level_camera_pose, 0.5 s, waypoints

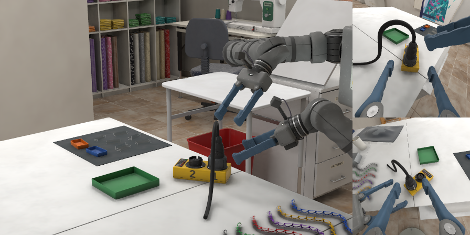R 149 483 1616, -57 67 -48, -64 0 77, 64. L 184 566 1550, -82 50 29, 33 -1 94, 101. Camera 661, 0 29 96, 100 1 0
R537621654443567452436500577064 L546641638418550529533499594101

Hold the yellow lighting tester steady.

R536626651442567455439500579064 L542646639417549527531500595101
